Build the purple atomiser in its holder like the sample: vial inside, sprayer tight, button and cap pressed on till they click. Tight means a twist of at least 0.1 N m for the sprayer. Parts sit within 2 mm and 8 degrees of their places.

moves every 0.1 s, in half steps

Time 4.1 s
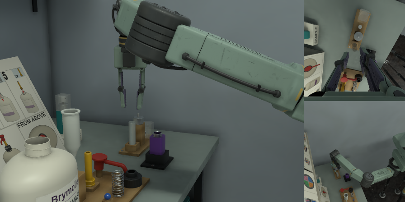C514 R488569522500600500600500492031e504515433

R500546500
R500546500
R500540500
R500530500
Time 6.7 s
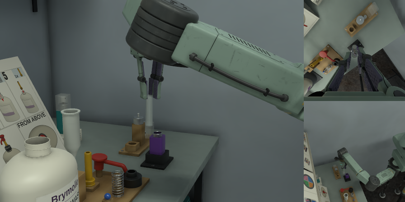C514 R501559507499600500585501553018e506511418

R529502469500466497500e504500469
R514504486500482497500e499508486
Re498506497
hold
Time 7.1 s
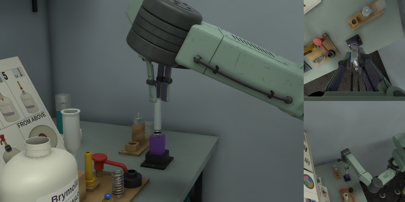C514 R505559503500600500575500566018e506512414

R500500500
hold
R500506500
R500512500
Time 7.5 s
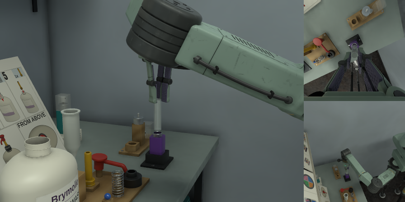C514 R505560503500600500575500566018e506512414

R500516500
R499518498
R500528500
R500542500
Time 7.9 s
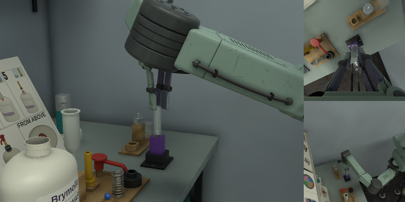C514 R505565503500600500575500566018e505514413

R501554502
R500560500
R500552500
R500538500
